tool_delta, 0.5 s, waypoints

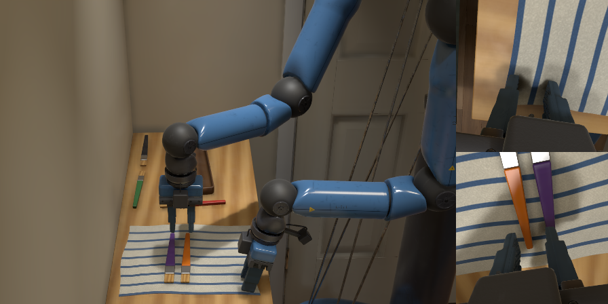R -97 911 1183, -1 100 -1, -100 -1 -2, 31. L 53 962 1058, -25 97 0, -2 0 100, 30. Base. Camera 978, 0 52 86, 100 -1 0

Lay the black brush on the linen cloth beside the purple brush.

R307551495498499499500 L499500502500500500501 B500500500
